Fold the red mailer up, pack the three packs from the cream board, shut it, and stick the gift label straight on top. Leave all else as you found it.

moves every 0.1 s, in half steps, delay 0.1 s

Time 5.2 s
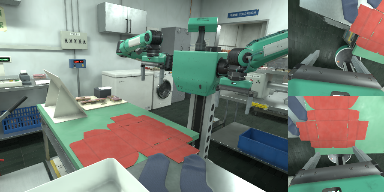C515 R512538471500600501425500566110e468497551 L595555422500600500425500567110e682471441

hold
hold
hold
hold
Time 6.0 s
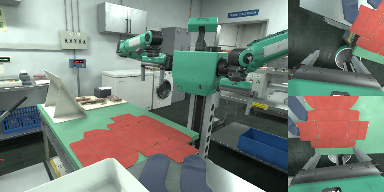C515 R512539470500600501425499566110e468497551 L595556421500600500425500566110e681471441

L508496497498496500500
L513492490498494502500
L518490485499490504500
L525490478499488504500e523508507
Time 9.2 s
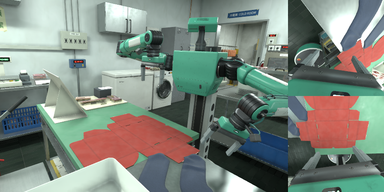C515 R512539470500600501425499566110e468497551 L573590403462590522408461503110e681547430

L433484515494506487500e421476470
L448484507492504485500e430470475
L464484501490502483500e438462478
L475482495489498481500e445458481
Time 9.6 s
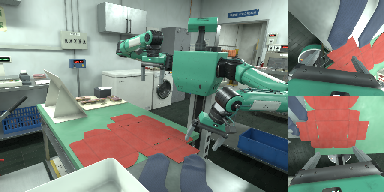C515 R512539470500600501425499566110e468497551 L560587405473594519405471508110e665542424

L485480492489496479500e449458485
L492480487489494481500e456460488
L498480484490494483500e464460491
L502480484490494483500e471466494
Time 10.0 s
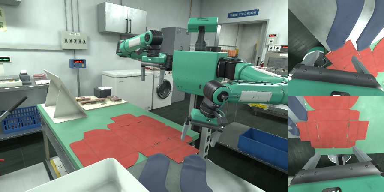C515 R512539470500600501425499566110e468497551 L557584402487599510401486507110e654531420

L504480485490494485500e469468494
L504482485490494487500e473470496
L505484489490496489500e477478497
L503484492493496491500e482484498
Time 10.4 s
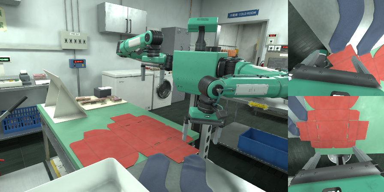C515 R512539470500600501425499566110e468497551 L558581399496600504400496504110e651526419

L503488494495496495500e484486498
L503492495495498497500e486490498
L502494498
hold
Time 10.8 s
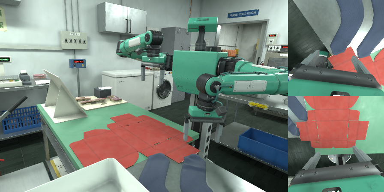C515 R512539470500600501425499566110e468497551 L558579397500600500400500502110e649523419

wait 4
L501496504
L499494506
hold
hold
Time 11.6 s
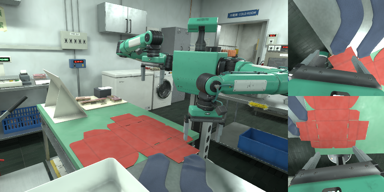C515 R512539470500600501425499566110e468497551 L558578397499600500400499502110e649522419

L501498504
hold
R488510498500502500490 L498510500500496498460
R458538486500504500500 L494536497500486498460
R432568475500508500500 L489560493500478500460
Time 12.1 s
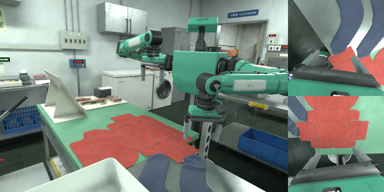C515 R512539470500600501425499566100e468497551 L558579397500600500400500501098e649523419

R430588475500510500500 L485572492500476500474
R445598481498510500500 L489560491500480500500
R464606489498508500500 L494532499500488500500
R477610495498508500500
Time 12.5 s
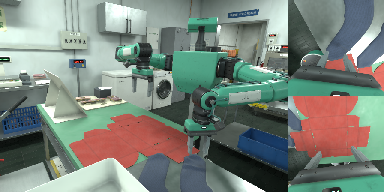C515 R498559464500600501430500572100e465510551 L555593395500600501401501484050e645529419

R484614498498510500500 L501496504
R488614498498510500500
R490616497498508500500e503556494
R492598497498506500500
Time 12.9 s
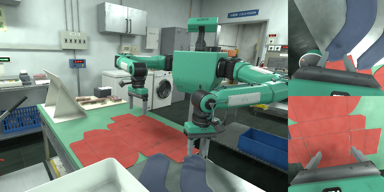C515 R495580463500600501434500575100e464519551 L555593395500600500401500484050e645529419

R496554501
R500514502500502500500
R501496504
hold
